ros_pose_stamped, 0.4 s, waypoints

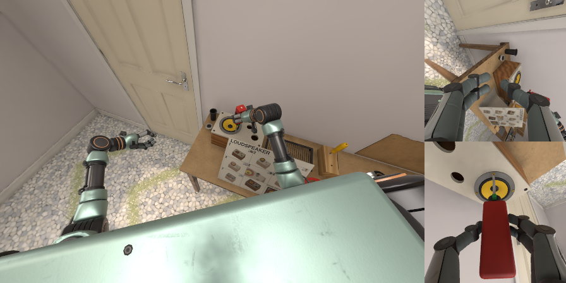R 574 -265 1093, 64 12 -76, -17 98 0, 35, tips 0 -26 145, 12 27 146, -12 27 146. L 577 209 1031, 41 -68 -61, 32 -52 79, 17, tips 0 17 145, 12 -16 147, -12 -17 147. Base. Camera 120 -14 1670, 50 -11 -86, -21 -98 0
right_pose: {position: {x: 0.5737, y: -0.2648, z: 1.0931}, orientation: {x: -0.081, y: 0.935, z: 0.032, w: 0.345}}
right_gripper: {position: 0.0352}
right_thumb: {thumb_x: 0.0000, thumb_y: -0.0256, thumb_z: 0.1446}
right_index: {index_x: 0.0115, index_y: 0.0267, index_z: 0.1464}
right_middle: {middle_x: -0.0115, middle_y: 0.0266, middle_z: 0.1460}
left_pose: {position: {x: 0.5767, y: 0.2088, z: 1.0306}, orientation: {x: 0.864, y: 0.243, z: 0.116, w: 0.425}}
left_gripper: {position: 0.0167}
left_thumb: {thumb_x: 0.0000, thumb_y: 0.0173, thumb_z: 0.1450}
left_index: {index_x: 0.0115, index_y: -0.0165, index_z: 0.1468}
left_middle: {middle_x: -0.0115, middle_y: -0.0165, middle_z: 0.1468}
base: {forward: 0.0000, left: 0.0000, turn_left: 0.000}

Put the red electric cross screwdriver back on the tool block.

right_pose: {position: {x: 0.5716, y: -0.2746, z: 1.1331}, orientation: {x: -0.081, y: 0.934, z: 0.031, w: 0.347}}
right_gripper: {position: 0.0203}
right_thumb: {thumb_x: 0.0000, thumb_y: 0.0115, thumb_z: 0.1249}
right_index: {index_x: 0.0115, index_y: -0.0022, index_z: 0.1358}
right_middle: {middle_x: -0.0115, middle_y: -0.0040, middle_z: 0.1336}
left_pose: {position: {x: 0.5767, y: 0.2085, z: 1.0306}, orientation: {x: 0.864, y: 0.243, z: 0.116, w: 0.425}}
left_gripper: {position: 0.0163}
left_thumb: {thumb_x: 0.0000, thumb_y: 0.0175, thumb_z: 0.1450}
left_index: {index_x: 0.0115, index_y: -0.0164, index_z: 0.1469}
left_middle: {middle_x: -0.0115, middle_y: -0.0164, middle_z: 0.1469}
base: {forward: 0.0009, left: -0.0001, turn_left: 0.000}
